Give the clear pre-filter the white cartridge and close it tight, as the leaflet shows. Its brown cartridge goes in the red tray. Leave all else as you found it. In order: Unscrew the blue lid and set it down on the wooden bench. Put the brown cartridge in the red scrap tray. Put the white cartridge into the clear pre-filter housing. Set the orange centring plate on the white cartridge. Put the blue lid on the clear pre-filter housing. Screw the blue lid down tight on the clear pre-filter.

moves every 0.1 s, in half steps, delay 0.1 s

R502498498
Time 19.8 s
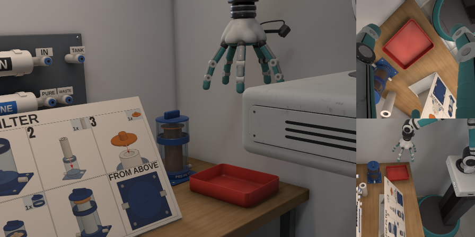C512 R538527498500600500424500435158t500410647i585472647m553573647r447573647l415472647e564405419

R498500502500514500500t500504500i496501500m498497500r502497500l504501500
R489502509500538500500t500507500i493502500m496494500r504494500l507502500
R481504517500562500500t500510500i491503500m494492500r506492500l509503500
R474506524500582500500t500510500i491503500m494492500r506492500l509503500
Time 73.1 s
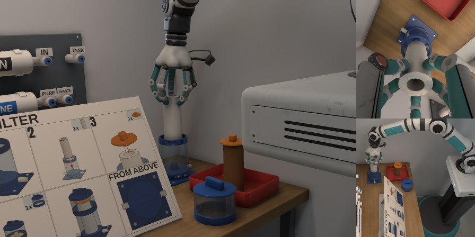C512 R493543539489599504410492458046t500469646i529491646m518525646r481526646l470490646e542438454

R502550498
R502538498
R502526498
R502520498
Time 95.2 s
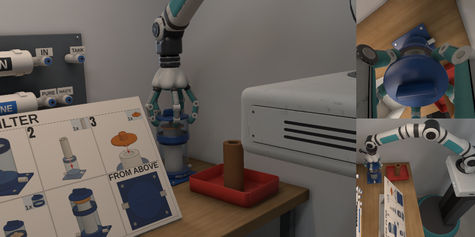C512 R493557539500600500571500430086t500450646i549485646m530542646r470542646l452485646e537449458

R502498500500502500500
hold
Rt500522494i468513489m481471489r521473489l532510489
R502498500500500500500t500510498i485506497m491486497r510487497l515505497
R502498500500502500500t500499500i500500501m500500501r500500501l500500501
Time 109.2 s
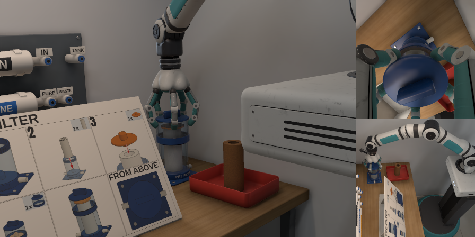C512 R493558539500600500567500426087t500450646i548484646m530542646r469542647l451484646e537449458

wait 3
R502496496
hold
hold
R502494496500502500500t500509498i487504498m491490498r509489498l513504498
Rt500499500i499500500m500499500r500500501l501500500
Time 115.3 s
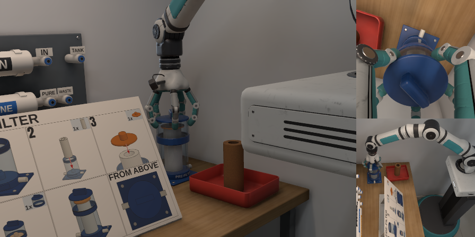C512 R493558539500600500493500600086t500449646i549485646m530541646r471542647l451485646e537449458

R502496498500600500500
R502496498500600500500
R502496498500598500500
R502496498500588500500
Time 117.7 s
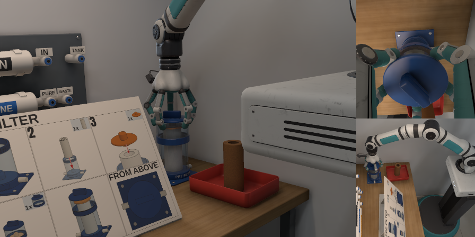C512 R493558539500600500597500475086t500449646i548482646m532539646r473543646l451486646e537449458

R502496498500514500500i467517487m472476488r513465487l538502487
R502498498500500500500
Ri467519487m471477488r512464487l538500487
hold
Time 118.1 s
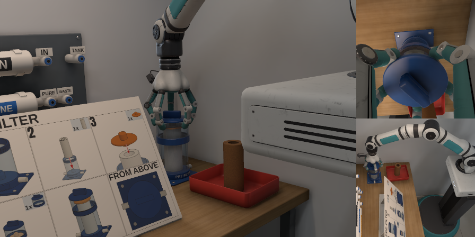C512 R493558539500600500597500475086t500449646i548482646m531539646r472542646l451486646e537449458

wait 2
Rt500519496i476511493m483481493r512474492l529503492
R502498496500508500500t500506499i493504499m494495499r503492499l509500499
R502498496500510500500t500499500i500500501m500501500r499500500l500500501
R500498498500510500500i500501500r499500500l499500500
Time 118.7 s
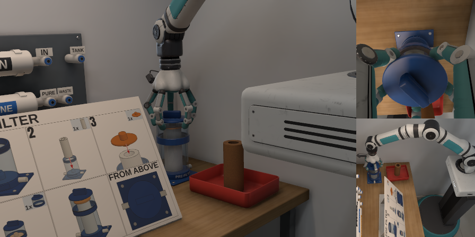C512 R493558539500600500597500475087t500448646i548482646m532539646r472542646l450486646e537449458

Ri500501500m499501500r499500500l500499500
R502498498500506500500t500499500i500501500m499501500r499500500l500499500
Rt500497500i503500500m501502500r498502500l498498500
R502498498500504500500t500493500i508499500m503507500r494505500l494496500
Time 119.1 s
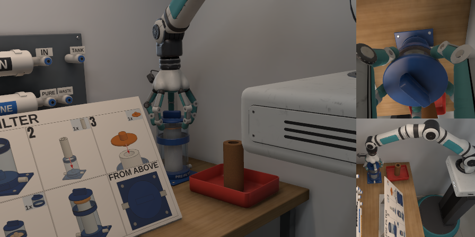C512 R493558539500600500596500471091t500446646i550481647m533541646r471544647l448486647e537449458

R502498498500504500500t500491500i512499499m505510500r493507500l491495500
R502494498t500490500i511498499m506511500r492508500l490495500
R502478498500502500500t500489500i510497500m506510500r493509500l490496500
R502460498t500490500i509497500m506508500r493508500l490497500
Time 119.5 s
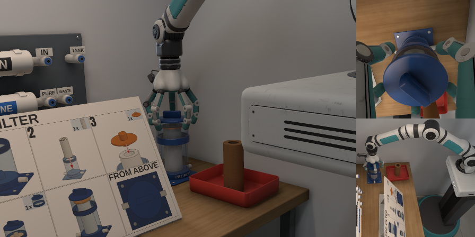C512 R493558538500600500595500469110t500437646i560480646m537551647r464551647l440481647e537449458

R502442496t500494500l494498500
R507434490m502503500r498503500
R518434467500498500500
R530442442500496500500
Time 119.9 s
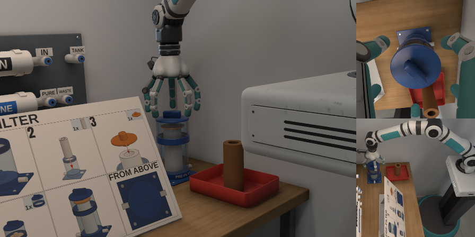C512 R493547538500600500595500468129t500427647i568477647m543558647r457558647l431478647e538442455

R537452427500496500500
R540464421500496500500
R542474421500496500500
R540480425498496500500
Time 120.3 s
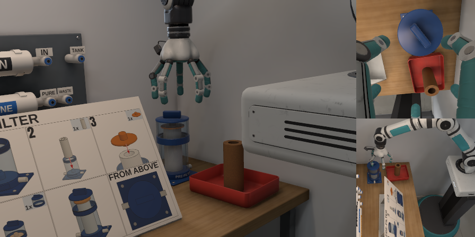C512 R501536523500600501596501471129t500427647i569477646m543559647r457559647l431478647e545425444

R530486442
R521492461
R512496479
hold
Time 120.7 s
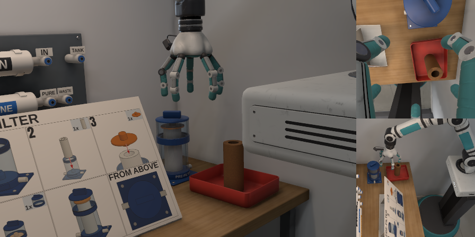C512 R507533510500600501596501473129t500427647i569477646m543559647r457559647l431478647e549416434

R502498500500498500500
R502498500
R502498498500500500500
hold
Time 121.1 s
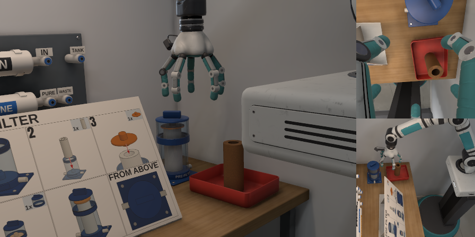C512 R508533510500600501596500474129t500427647i569477646m543559647r457559647l431478647e550416434

hold
hold
hold
hold
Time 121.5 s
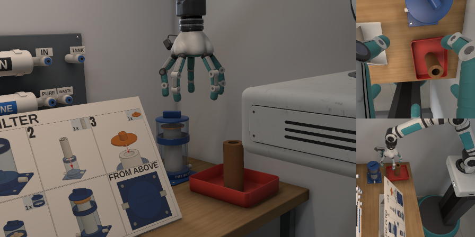C512 R508533509500600500596500473129t500427647i569477646m543559647r457559647l431478647e550416434

hold
hold
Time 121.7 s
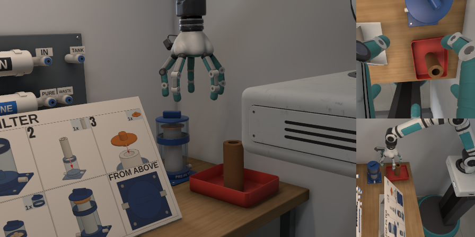C512 R508533509500600500596500473129t500427647i569477646m543559647r457559647l431478647e550416434

hold
hold
hold
hold
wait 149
done
